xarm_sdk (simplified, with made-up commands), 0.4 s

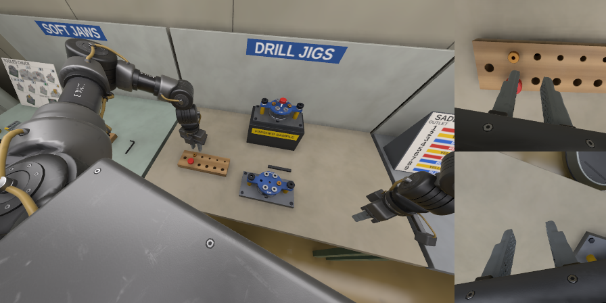R 441 -310 171, 0 0 -100, -73 68 -1, 40. L 446 380 118, 1 -1 -100, 7 -100 1, 28. Base. Head 28 54. Camera 115 34 709, 52 28 -81, 47 -88 0
right.set_servo_cartesian([440.9, -309.9, 170.6, -179.7, -0.1, -133.2])
right.set_gripper_position(309)
left.set_servo_cartesian([446.1, 380.5, 117.7, 179.6, -0.3, 4.3])
left.set_gripper_position(220)
base.move(0.0, 0.0, 0.0)
head.move(28.0, 54.0)

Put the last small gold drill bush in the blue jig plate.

right.set_servo_cartesian([441.0, -310.0, 170.5, -179.7, -0.1, -133.2])
left.set_servo_cartesian([444.7, 410.4, 77.1, 179.8, -0.3, 4.3])
